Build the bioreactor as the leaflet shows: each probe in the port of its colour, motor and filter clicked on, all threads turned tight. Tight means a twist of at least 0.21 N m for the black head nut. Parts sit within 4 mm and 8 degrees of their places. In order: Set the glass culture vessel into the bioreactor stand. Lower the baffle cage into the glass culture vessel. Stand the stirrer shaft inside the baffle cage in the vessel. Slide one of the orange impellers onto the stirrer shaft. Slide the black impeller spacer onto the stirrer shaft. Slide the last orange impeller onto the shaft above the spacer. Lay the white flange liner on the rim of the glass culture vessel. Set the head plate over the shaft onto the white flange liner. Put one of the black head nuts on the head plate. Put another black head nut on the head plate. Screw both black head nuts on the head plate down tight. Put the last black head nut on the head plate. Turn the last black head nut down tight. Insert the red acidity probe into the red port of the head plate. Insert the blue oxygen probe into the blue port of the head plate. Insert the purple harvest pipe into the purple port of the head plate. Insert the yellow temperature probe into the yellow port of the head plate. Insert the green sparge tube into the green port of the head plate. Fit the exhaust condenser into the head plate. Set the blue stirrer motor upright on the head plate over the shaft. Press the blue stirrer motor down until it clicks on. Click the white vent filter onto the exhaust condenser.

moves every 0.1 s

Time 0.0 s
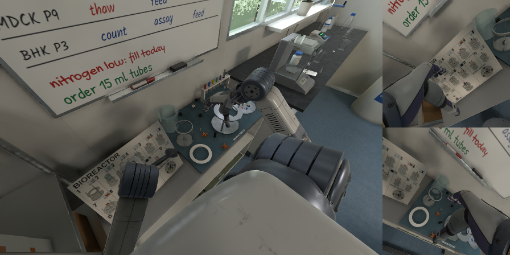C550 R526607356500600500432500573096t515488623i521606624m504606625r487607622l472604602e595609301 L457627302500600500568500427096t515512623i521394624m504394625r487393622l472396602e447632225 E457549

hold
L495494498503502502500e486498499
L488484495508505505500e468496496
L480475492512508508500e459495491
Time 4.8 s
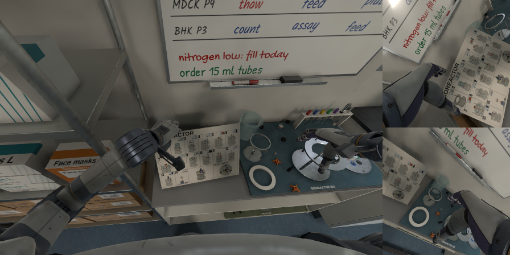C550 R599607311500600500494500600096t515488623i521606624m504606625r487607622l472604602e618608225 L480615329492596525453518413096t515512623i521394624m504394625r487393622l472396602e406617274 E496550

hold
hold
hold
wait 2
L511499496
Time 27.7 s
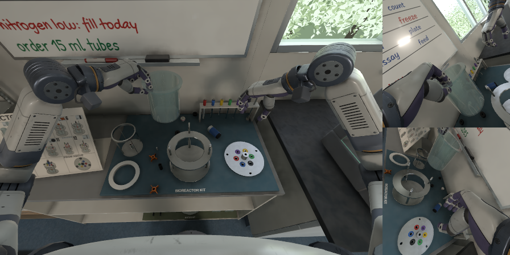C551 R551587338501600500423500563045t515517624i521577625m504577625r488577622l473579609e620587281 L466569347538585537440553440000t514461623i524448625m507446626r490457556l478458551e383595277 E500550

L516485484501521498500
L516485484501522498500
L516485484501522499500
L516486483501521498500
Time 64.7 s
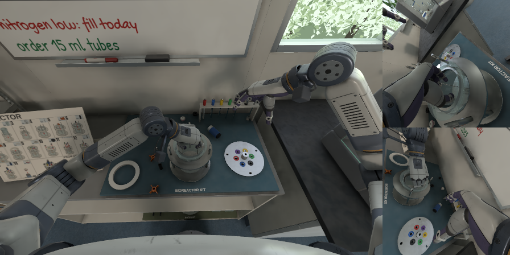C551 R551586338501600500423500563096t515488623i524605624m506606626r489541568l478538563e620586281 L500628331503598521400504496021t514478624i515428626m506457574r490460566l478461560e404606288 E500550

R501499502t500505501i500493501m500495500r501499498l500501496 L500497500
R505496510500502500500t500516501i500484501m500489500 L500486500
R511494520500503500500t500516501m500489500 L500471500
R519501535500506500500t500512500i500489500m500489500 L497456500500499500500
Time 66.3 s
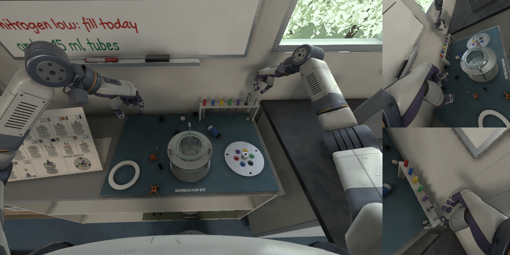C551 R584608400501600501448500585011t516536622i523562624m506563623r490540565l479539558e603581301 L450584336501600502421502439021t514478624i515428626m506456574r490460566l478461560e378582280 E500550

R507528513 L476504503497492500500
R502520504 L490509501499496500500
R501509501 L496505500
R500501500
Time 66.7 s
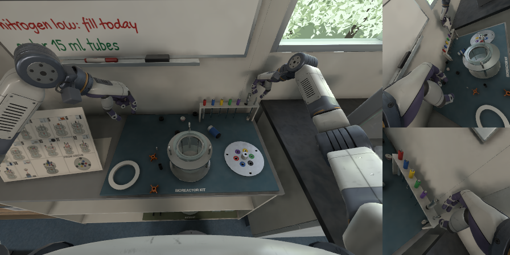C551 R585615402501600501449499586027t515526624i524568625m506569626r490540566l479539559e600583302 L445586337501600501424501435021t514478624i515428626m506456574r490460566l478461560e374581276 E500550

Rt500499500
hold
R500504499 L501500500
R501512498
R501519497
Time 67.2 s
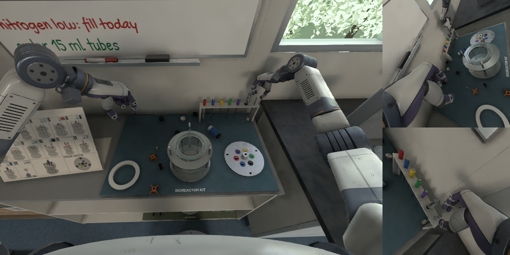C551 R585615402501600502449499586028t515526624i524568625m506569626r490540566l479539559e600584302 L446586337500600501424501435021t514478624i515428626m506456574r490460566l478461560e374581276 E500550

R501522498
R501517499
hold
R500502500
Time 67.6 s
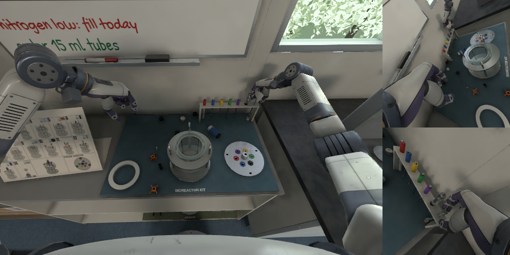C551 R586623401501600501449499586028t515526624i524568625m506569626r490540566l479539559e600586300 L446586336500600501424501435021t514478624i515428626m506456574r490460566l478461560e374581276 E500550

hold
Rt500505500i500496500m500494499
hold
Ri500496500m500495500
Rt500504500i500496500m500496500
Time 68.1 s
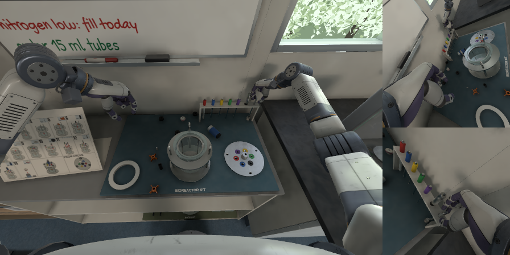C551 R586623401501600502449499586019t515530624i524564625m506563625r490540566l479539559e600586300 L446586337500600501424501435021t514478624i515428626m506456574r490460566l478461560e374581276 E500550

Rt500503500i500496500m500496500
Rt500503500i500496500m500495500
Rt500504500i500496500m500496500
Rt500504500i500496500m500496500
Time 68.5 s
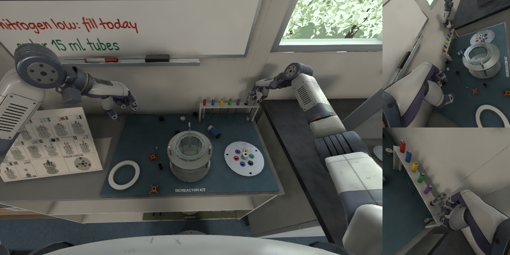C551 R586623401501600502449499586010t515534624i524560625m506558625r490540566l479539559e600586300 L446586337500600501424501435021t514478624i515428626m506456574r490460566l478461560e374581276 E500550

Rt500504500i500495500m500495500
Rt500504500i500495500
Rt500504500i500495500m500495500
Rt500504500i499495500
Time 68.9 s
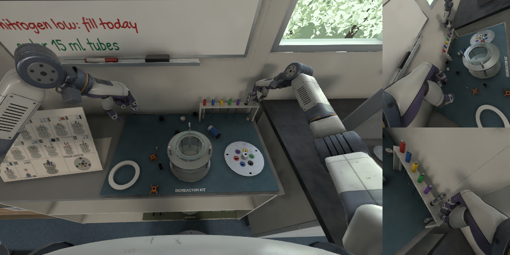C551 R586623401501600502449499586001t515538624i524554626m506553625r490540566l479539559e600586300 L446586336500600501424501435021t514478624i515428626m506456574r490460566l478461560e374581276 E500550

Rt500501500i499499500m500499500
Rt500504499i499498499m500499499r500500499
Rt501508497i499496498m500497498r500500497l500500498
Rt501511496i499494498m500495497l501500497
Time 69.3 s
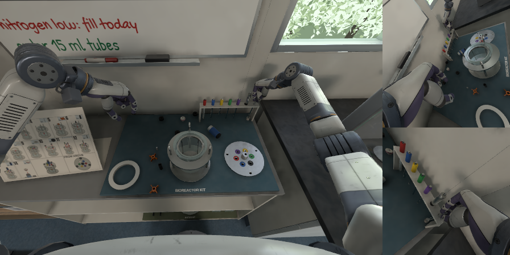C551 R586623401501600502449499586000t515539625i524554626m506553626r490540566l479539559e600586300 L446586337500600501424501435021t514478624i515428626m506456574r490460566l478461560e374581276 E500550

Rt501509497i499495498m500496498r500500497
R500499500t500507498r500500497l501501497
R500494500r500500497
R500488500r500500497l500500498
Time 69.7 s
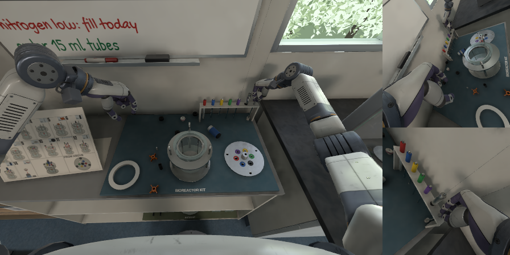C551 R586623401501600501449499586000t515541624i524553625m506551624r490540562l479540556e600586300 L446586336500600501424501435021t514478624i515428626m506456574r490460566l478461560e374581276 E500550

R500475500r500500497l500500498
R500465500
R500457500t501507497r500501498l500501498
R499455500t501508497i498494498m500497499l500501498
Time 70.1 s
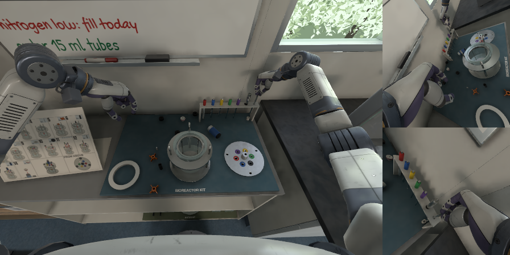C551 R586613401501600502449499586000t515541624i524553625m506551624r491540559l479540553e601582302 L446586336500600501424501435021t514478624i515428626m506456574r490460566l478461560e374581276 E500550

R499454500t501509496m500496498
R500454500t501509497r499501499l500501499
R500454500l500501499
R500454499r499501499
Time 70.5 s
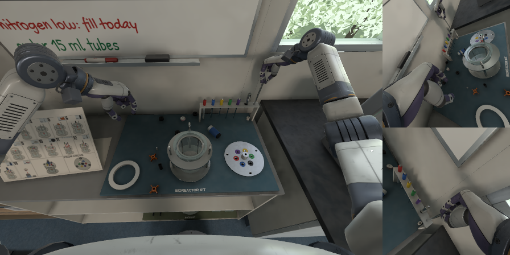C551 R586593401501600502449499586000t515542624i524553626m507550624r490541557l478542551e601574305 L446586336500600501424501435021t514478624i515428626m506456574r490460566l478461560e374581276 E500550

R499454499
R499454500
R499455500t501509497r500502499
R498455499500499500500
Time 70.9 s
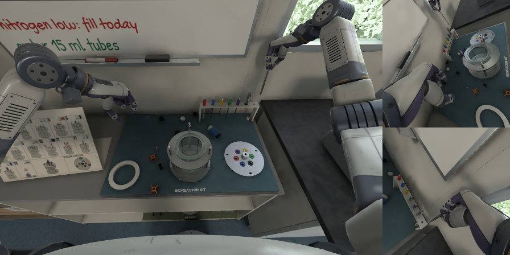C551 R585578401501600502449499586000t515542624i524553626m506549624r490542556l478542551e600564308 L446586337500600501424501435021t514478624i515428626m506456574r490460566l478461560e374581276 E500550

R491459492500498500500e499478503
R481465485500496500500e502487500
R469479473500495500500
R459493466500493500500
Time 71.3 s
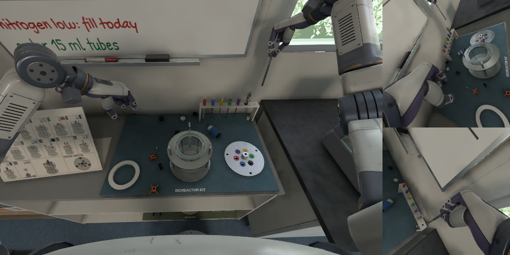C551 R581563397501600502446499584000t515542624i524553626m506549624r490543556l478542551e600559309 L446586336500600501424501435021t514478624i515428626m506456574r490460566l478461560e374581276 E500550

R454503461500492500500
R452506460500491501500
R452506460499491501500
R451506459499491501500
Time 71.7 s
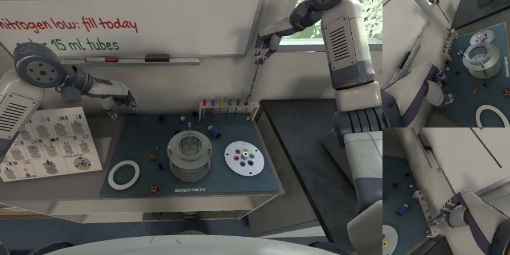C551 R561563381501600503437498577000t515542624i524553626m506549624r490543556l478542551e602568306 L446586337500600501424501435021t514478624i515428626m506456574r490460566l478461560e374581276 E500550

R452505460499492501500
R452506460499492501500
R452505460500492501500
R452506460500491501500
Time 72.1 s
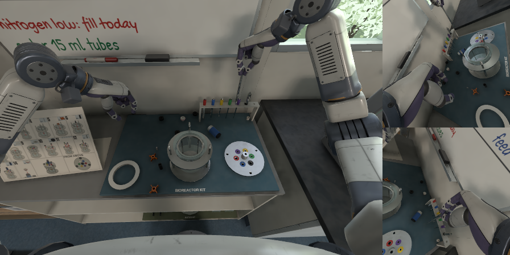C551 R543565365500600502429498570000t515542624i524553626m506549624r490543556l478542551e600574305 L446586337500600501424501435021t514478624i515428626m506456574r490460566l478461560e374581276 E500550

R452505460500491501500
R452505461499491501500
R453505461499492500500
R452505460499492500500e486500507
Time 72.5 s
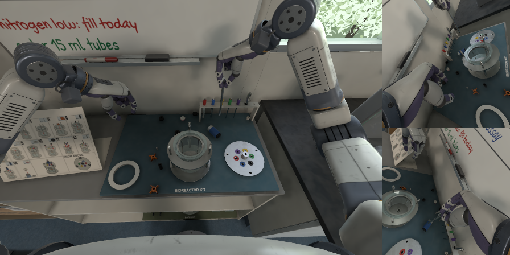C551 R525567350499600502421498562000t515542624i524553626m506549624r490543556l478542551e594578307 L446586337500600501424501435021t514478624i515428626m506456574r490460566l478461560e374581276 E500550

R453505461500492500500e489494507 Le502502501
R454505461500492501500e486496508
R457510463500492501500
R462516469499493501500t501507497m499498499
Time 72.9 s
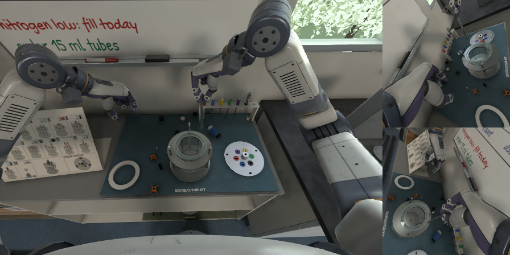C550 R507570335498600503415497553000t515542624i524553626m506549624r490543556l478542551e588578310 L446586336500600500424501435021t514478624i515428626m506456574r490460566l478461560e375582276 E500550

R473525479499495501500t501506498i498495498
R485531488m500499500
R496536496500499500500
R500538499i499496499
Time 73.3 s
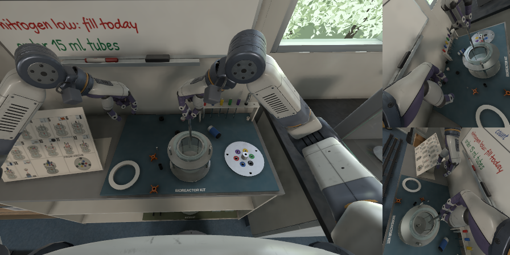C551 R499581329498600502413497549000t515543623i523552625m506549624r490543556l478542551e586585309 L446586336500600501424501435021t514478624i515428626m506456574r490460566l478461560e375582276 E500550

R501539500
R500538500
R500538500
R501537500
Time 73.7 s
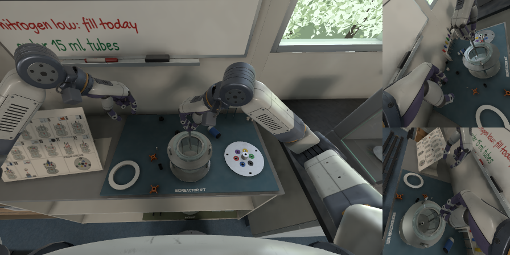C551 R500596329498600502413497549000t515543623i524552626m506549624r490543556l478542551e589593303 L446586336500600501424501435021t514478624i515428626m506456574r490460566l478461560e375582276 E500550

R501536500
R501532500
R500521500
R500509500
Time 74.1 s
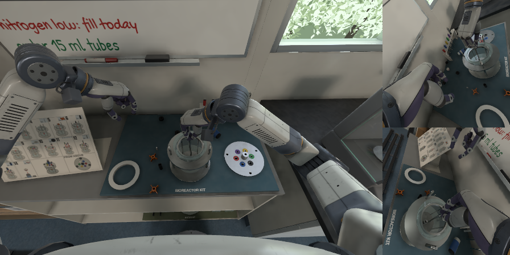C551 R500608329498600502413497549000t515543623i524552626m506549624r490543556l478542551e592599297 L446586336500600501424501435021t514478624i515428626m506456574r490460566l478461560e375582276 E500550

hold
hold
hold
hold
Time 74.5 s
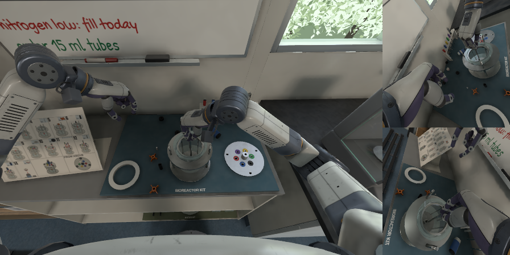C551 R500609329498600502413497549000t515543623i524552626m506549624r490543556l478542551e592600297 L446586336500600501424501435021t514478624i515428626m506456574r490460566l478461560e375582276 E500550

R501499501498500503500
R503499502495500504500
R503500502496500504500
hold
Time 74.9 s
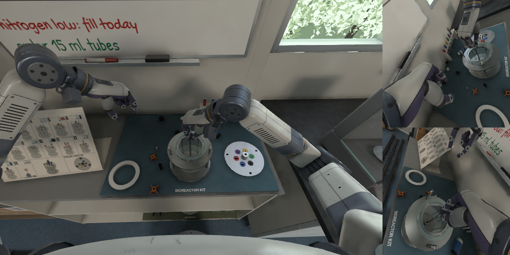C551 R500608329495600498413496549000t515543623i524552626m506549624r490543556l478542551e593600296 L446586337500600501424501435021t514478624i515428626m506456574r490460566l478461560e375582276 E500550

hold
hold
hold
hold
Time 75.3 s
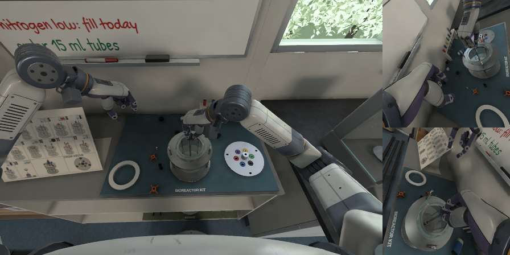C551 R500609330493600498413495549000t515543623i524552626m506549624r490543556l478542551e593600295 L446586337500600501424501435021t514478624i515428626m506456574r490460566l478461560e375582276 E500550

hold
hold
R499502499499500500500
R500506499
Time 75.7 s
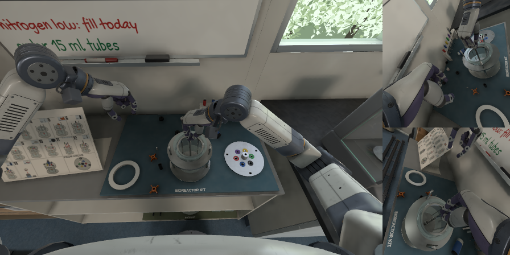C551 R500609329493600497413496549000t515543623i524552626m506549624r490543556l478542551e593600295 L446586336500600501424501435021t514478624i515428626m506456574r490460566l478461560e375582276 E500550

R500508499
R501509500
R500509500
R500510500
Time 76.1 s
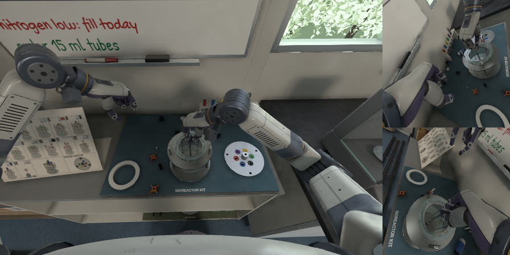C551 R500612329493600497413496549000t515543623i524552626m506549624r490543556l478542551e594602294 L446586336500600501424501435021t514478624i515428626m506456574r490460566l478461560e375582276 E500550

R500510500
R500511500
R500512500t501506498i499495498m500498499
R500512500t501507498m500497499
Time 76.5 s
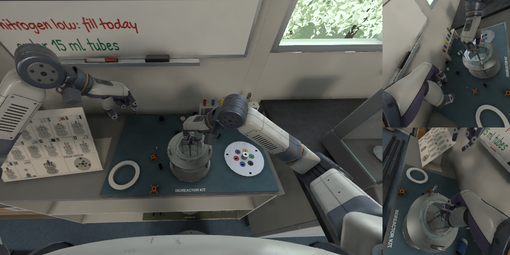C551 R500616329493600497413496549000t515543623i524552626m506549624r490543556l478542551e594603292 L446586336500600501424501435021t514478624i515428626m506456574r490460566l478461560e375582276 E500550

R500508500t501508497i498494498
R500504500i498495498
Rt500502499i499500499m500502500r500499502l500499501
R501503500t500491501i500508500m500511501r500499503l501499503
